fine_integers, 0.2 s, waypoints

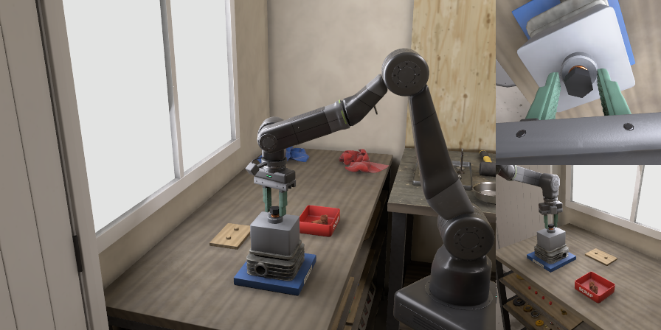R 452 303 204, 0 0 -100, 96 28 0, 40. Base. Camera -633 1105 785, 79 -52 -31, -56 -83 -4
45221,30301,20390,18834,25127,-23,3975,0,0,0

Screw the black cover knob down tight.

45299,30310,20422,12523,28795,-39,3975,7,4,0
